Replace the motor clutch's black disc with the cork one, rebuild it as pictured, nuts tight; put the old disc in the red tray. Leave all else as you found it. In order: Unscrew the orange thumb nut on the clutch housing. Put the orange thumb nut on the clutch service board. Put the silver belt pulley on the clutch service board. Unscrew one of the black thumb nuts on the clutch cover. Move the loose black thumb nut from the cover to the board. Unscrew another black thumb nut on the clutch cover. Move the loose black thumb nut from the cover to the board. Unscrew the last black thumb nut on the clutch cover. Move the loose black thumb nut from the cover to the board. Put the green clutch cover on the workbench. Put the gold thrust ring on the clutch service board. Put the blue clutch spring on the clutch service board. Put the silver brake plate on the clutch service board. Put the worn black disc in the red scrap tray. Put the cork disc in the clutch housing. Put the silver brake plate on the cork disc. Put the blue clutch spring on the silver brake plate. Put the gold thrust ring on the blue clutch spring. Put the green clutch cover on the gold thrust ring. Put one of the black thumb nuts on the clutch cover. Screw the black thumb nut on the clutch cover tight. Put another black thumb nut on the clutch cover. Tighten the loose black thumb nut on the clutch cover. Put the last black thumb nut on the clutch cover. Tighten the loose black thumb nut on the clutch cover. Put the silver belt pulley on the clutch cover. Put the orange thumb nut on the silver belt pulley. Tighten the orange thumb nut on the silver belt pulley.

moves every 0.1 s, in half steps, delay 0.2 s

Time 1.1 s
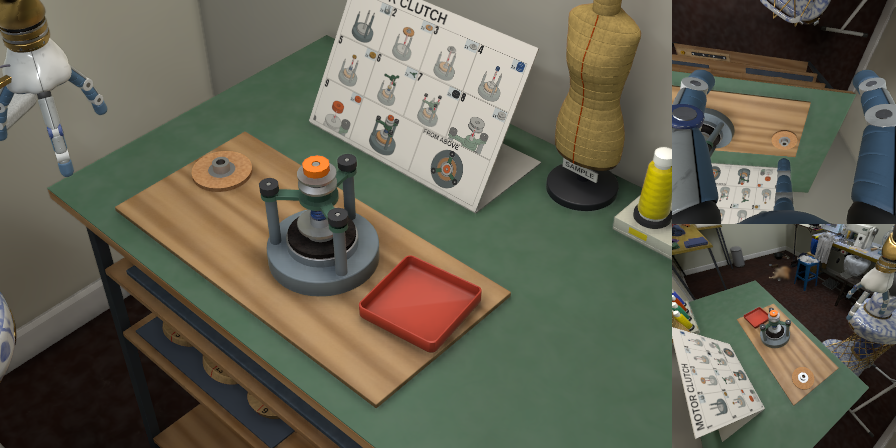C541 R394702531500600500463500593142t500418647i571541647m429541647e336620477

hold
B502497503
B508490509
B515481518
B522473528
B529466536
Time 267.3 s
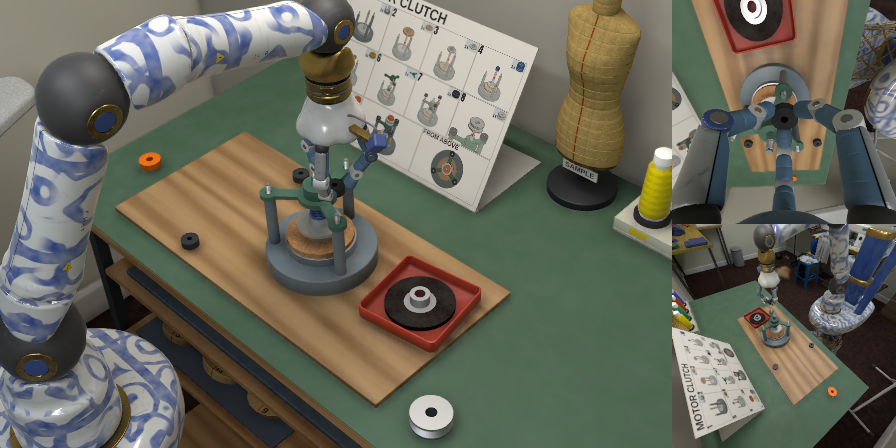C541 R491717516499600500402499479023t500481646i517510646m483510646e429644465

hold
Rm514491492
R500502500
R500504500
R502506500
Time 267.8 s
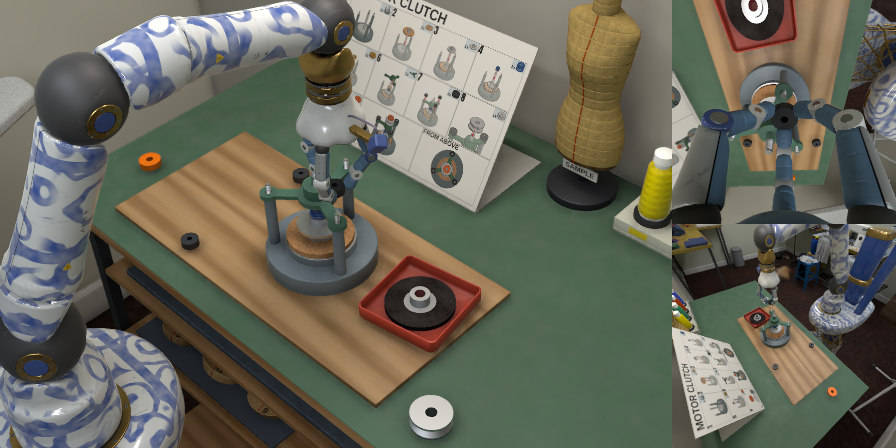C541 R491718516499600500402499480023t500481646i517510646m483510646e429644465

R502506498
R500506498
R498508500
R500510500
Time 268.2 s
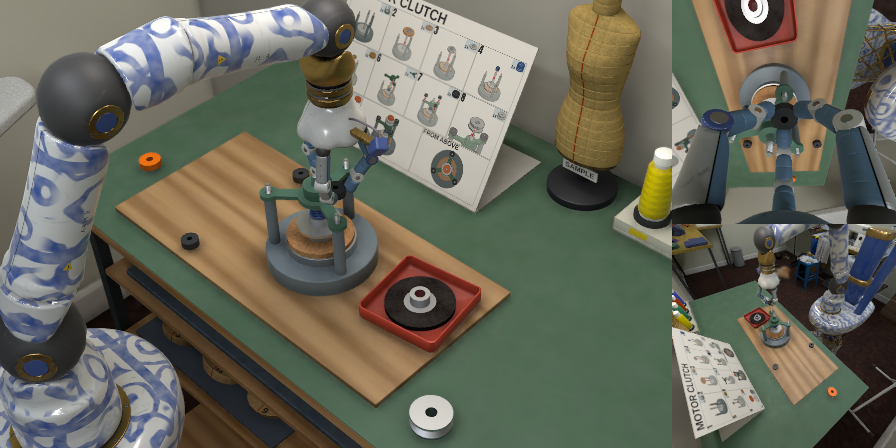C541 R491719516499600500402499480023t500481646i517510646m483510646e429644465

R500510500
R500510500
R500510500
R500510500
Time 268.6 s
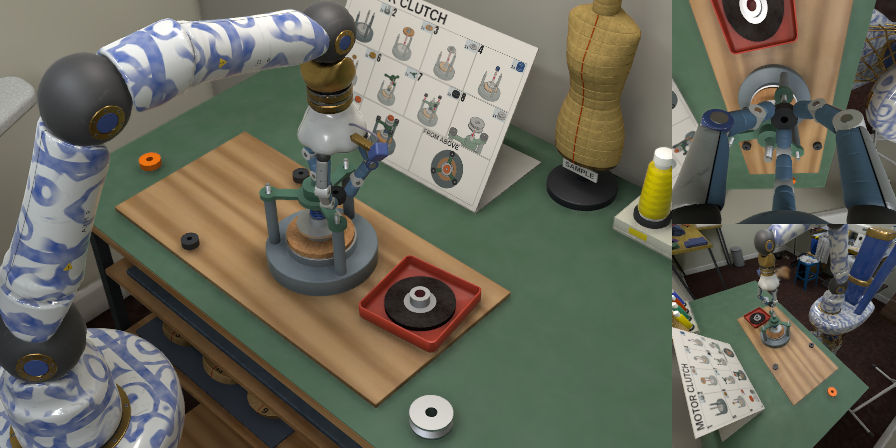C541 R491721516499600500402499480023t500481646i517510646m483510646e430644465

R500510500
R500510500
R500510500
R500510500
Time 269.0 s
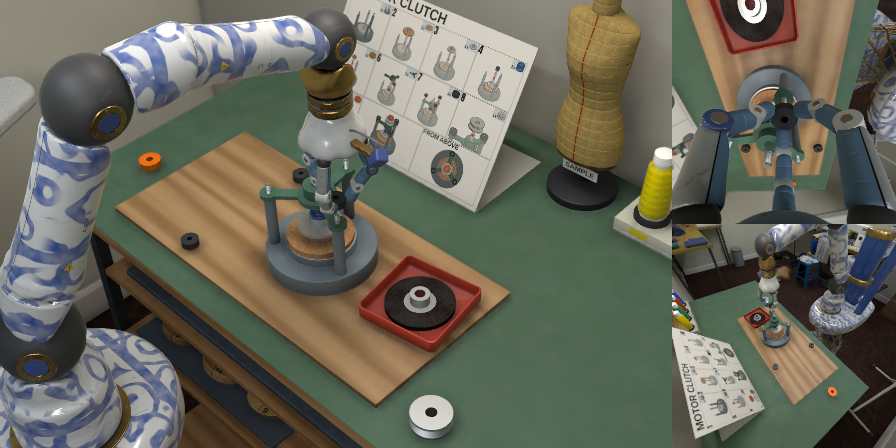C541 R491723516499600500402499480023t500481646i517510646m483510646e430645465

R500510500
R500510500
R500510500
R500508500
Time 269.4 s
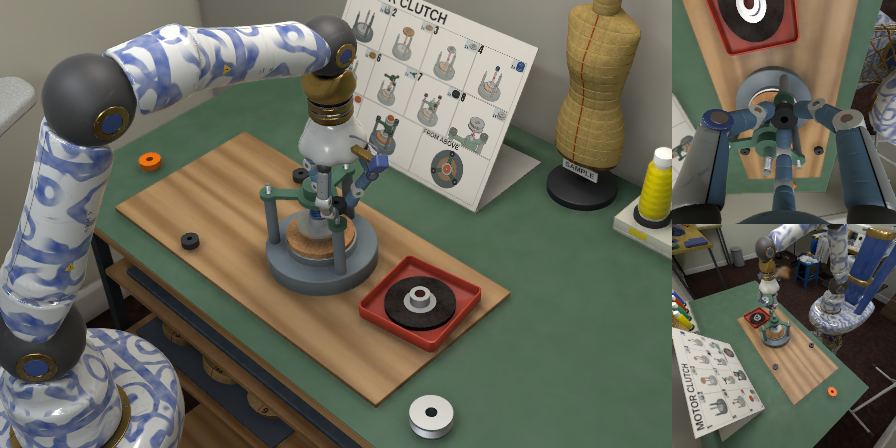C541 R491726516499600500402499480023t500481646i517510646m483510646e431645465

R500508498
R498510498
R500510500
R500510500
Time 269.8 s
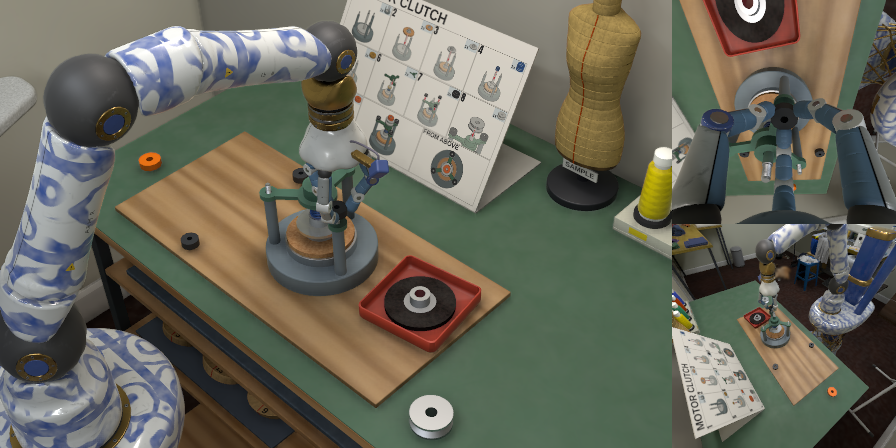C541 R491728516499600500402499480023t500481646i517510646m483510646e431645465

R500510500
hold
R500500500
hold
